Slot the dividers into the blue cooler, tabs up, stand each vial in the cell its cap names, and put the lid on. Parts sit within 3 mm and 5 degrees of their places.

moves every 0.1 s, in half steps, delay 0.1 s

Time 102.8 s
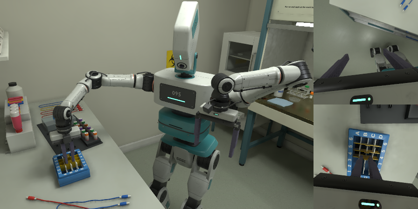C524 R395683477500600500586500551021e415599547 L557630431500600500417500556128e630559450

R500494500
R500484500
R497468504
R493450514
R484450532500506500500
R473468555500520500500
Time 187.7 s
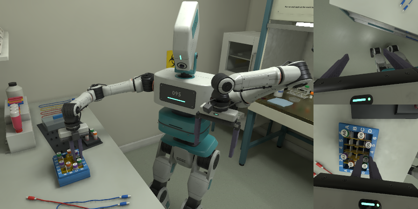C524 R405680479500600500586500551023e415621553 L557630431500600500417500556128e630559450

hold
hold
hold
R500490500
R500478504
R500464520
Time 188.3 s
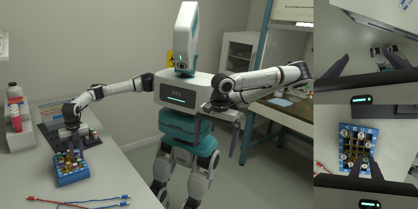C524 R405680479500600500586500551028e415621553 L557630431500600500417500556128e630559450

R499460540500500500506
R497470568496498497500
R497484592494494496500
R496494604493492494500
R497500605495492494500
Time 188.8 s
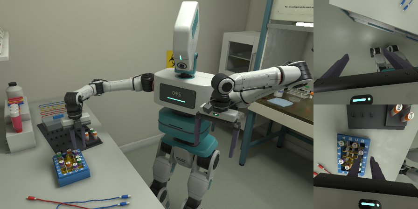C524 R405672493501600497585501553034e413617568 L557630431500600500417500556128e630560450

R498500603495492494500
R498500603495494494500
R498500603495494494500
R496500604493492494500
R496502604493492494500
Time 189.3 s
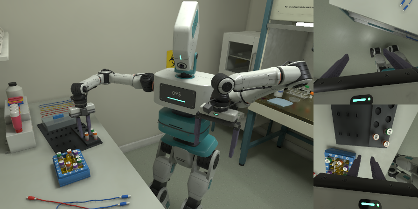C524 R404672521506599491581500559034e421609599 L557630431500600500417500556128e630560450

R497506601495494494500
R498514589497496495500e553466561
R497520572498498496500e539480541
R497522546
R499520521
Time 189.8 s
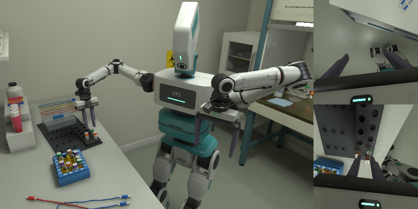C524 R404674546511599487578500563034e436598619 L557630431500600500417500556128e630560450

R501514506
hold
R500500500
hold
R500502500
R500508500
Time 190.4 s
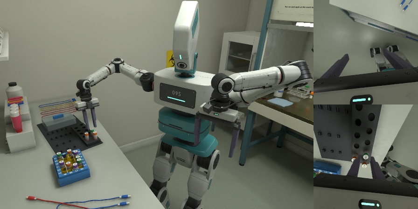C524 R404677549511599487578499563034e437597620 L557630431500600500417500556128e630559449

R500516500500500500496
R498520501
R498520501
R500512500
hold
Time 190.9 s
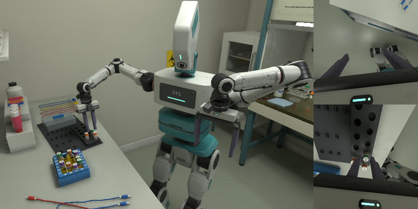C524 R404681549511598487578499563034e436597619 L557630431500600500417500556128e630559450

hold
R500500500500500500470
hold
hold
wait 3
R500490500
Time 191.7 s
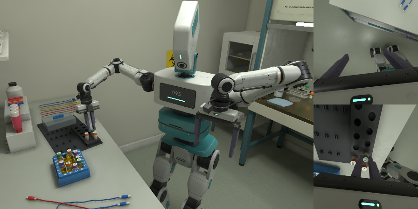C524 R404682549511599487578499563020e436597619 L557630431500600500417500556128e630559450

R500478500
R500456500
R499436498
R499422485
R498418468
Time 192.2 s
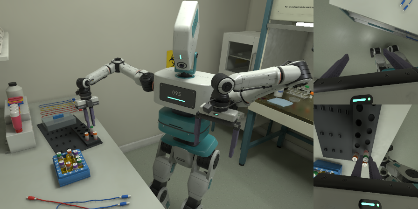C524 R404673549511599487578500563020e438597620 L557630431500600500417500556128e630559450

R495436438500502500500
R492462413500504500500
R492484400500504500500
R492496395500504500500
R492500395498506501500
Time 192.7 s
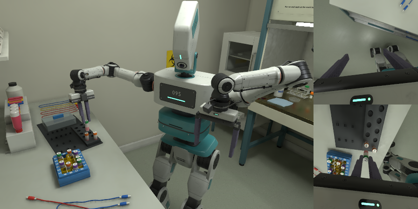C524 R402658531511599487579499561020e426604607 L557630431500600500417500556128e630559450

R491500396498506501500
R491500398498506501500
R492500395498506501500
R492500395499506503500
R491500398501506502500
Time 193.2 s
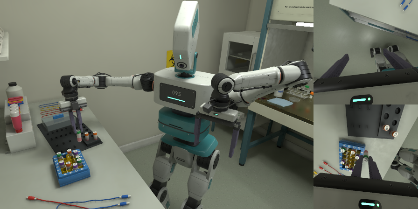C524 R399658503511598486582499557020e415614580 L557630431500600500417500556128e630559450

R491500398e496498402
R491502398498504501500e502494402
R491502396498506501500
R492504400498506501500
R491508411
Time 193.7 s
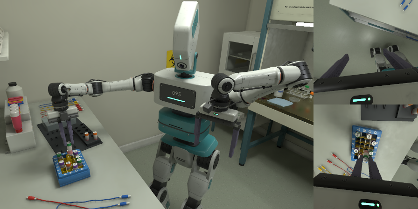C524 R397658474511598486585498553020e414615551 L557630431500600500417500556128e630559450

R493512428499502503500
R494516454
R496516478
R498510492
R499504498498500501500
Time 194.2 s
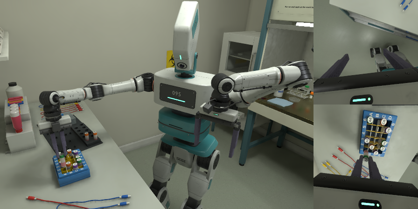C524 R395661458509599486586499551020e419613534 L557630431500600500417500556128e630559450

hold
hold
R500510500
R499524498
R497538499
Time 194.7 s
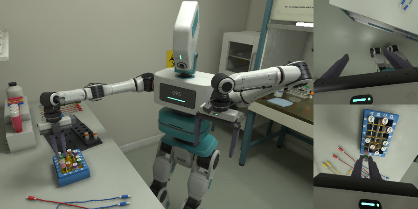C524 R395663458509599485586500551020e419614535 L557630431500600500417500556128e630559450

R500546500
R501552502
R500554500
R499546498
R500532500500500500510
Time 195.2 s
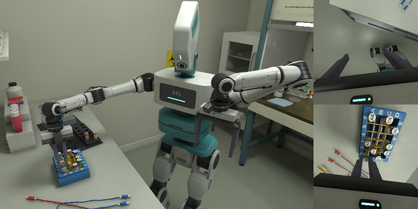C524 R395675458509599485586500551020e419619536 L557630431500600500417500556128e630559450

R500516500500500500508
hold
hold
hold
hold
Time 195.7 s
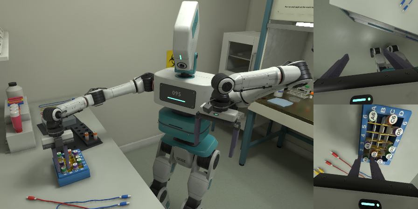C524 R395680458509599485586500551029e419621536 L557630431500600500417500556128e630559450

hold
hold
R500490500
R500478504
R500468520
R501464539500500500506
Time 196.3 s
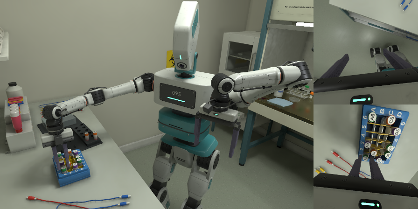C524 R395677458509599485586500551028e419620536 L557630431500600500417500556128e630559450

R500472566503498501500
R503484590505494502500
R504494602506494504500
R503498605506494504500
R503502605508494503500
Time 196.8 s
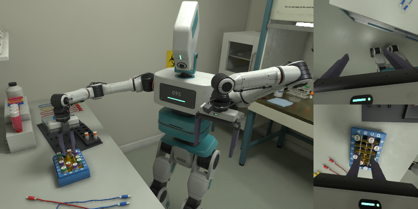C524 R396671477507599488585501553034e414619555 L557630431500600500417500556128e630559450

R503502605508494503500
R503500605506494504500
R503500605506494504500
R503502605507492501500
R502502603507492501500
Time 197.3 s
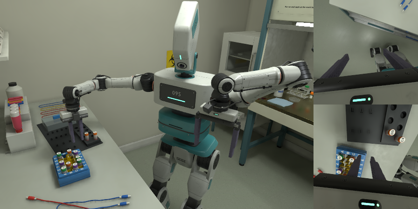C524 R397672509502600495581501559034e415616581 L557630431500600500417500556128e630559450

R502504603508494503500
R503508600508494503500
R503516585505496502500
R502522565
R502522541
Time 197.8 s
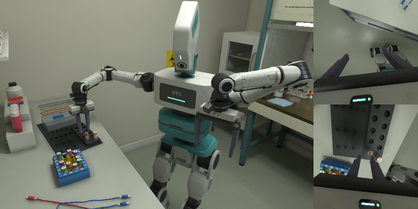C524 R398674534500600500578500563034e424607603 L557630431500600500417500556128e630559450

R500520520
hold
R498504501
hold
hold
R501508497
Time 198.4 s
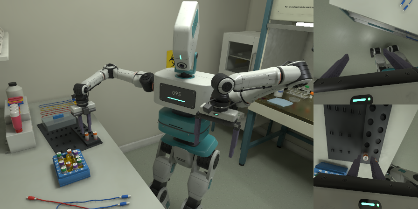C524 R398678538500600500578500563034e426604608 L557630431500600500417500556128e630559450

R501516497500500500496
R500520500
R501520502
R500512500
R500504500
